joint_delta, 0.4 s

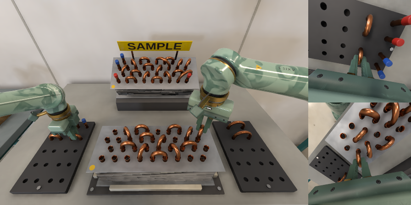R joints 101 39 -89 109 -125 112 -117, 466 -158 167, 0 -1 -100, 49 87 -1, 12. L joints 98 53 -107 91 113 -84 -28, 525 331 46, 1 0 -100, 100 0 1, 11. Torso joints 282. Base. Head 0 41. Camera 174 0 526, 76 0 -65, 0 -100 0

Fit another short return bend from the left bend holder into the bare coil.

R486501495501493487506488 L500500500500500500500489
